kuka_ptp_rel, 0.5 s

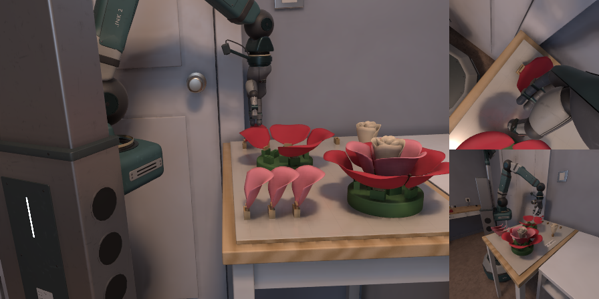R joints 34 11 115 54 -57, 362 -232 110, -56 -23 -80, 73 31 -60, 26, tips 15 26 125, 21 67 125, 4 67 125. Torso joints 477. Base. Camera -610 -664 329, 85 46 -27, 46 -88 -5

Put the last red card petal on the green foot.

PTP_REL {A1 0.63, A2 5.93, A3 -7.33, A4 1.34, A5 40.47}
GRIP(26.6)
